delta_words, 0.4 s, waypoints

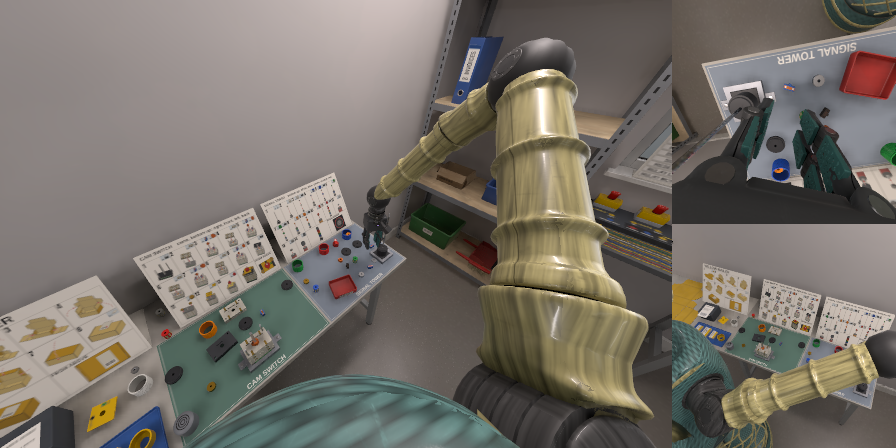R 153 696 670, 0 100 -1, -97 -1 -26, 38. Base. Camera 838, 0 66 75, 100 0 0

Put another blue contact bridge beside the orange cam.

R right 10 down 75 near 52 tipright 1 B500500500
